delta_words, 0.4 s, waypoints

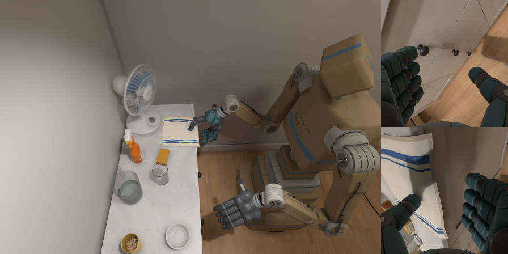R 36 1023 756, -64 75 -16, 77 63 -12, 78, tips 0 -57 180, 43 47 184, 14 47 184, -14 47 184, -43 47 184. L 167 1075 312, -61 79 -1, 67 52 53, 89, tips 0 59 181, 43 -56 184, 14 -56 184, -14 -56 184, -43 -56 184. Camera 1809, -1 79 61, 100 2 0

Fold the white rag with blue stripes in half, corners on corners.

R right 3 up 11 away 3 tipaway 1 close 10t500508500i500498500m500498500r500498500l500498500 L right 0 open 1t500501500i500500500m500500500r500500500l500500500
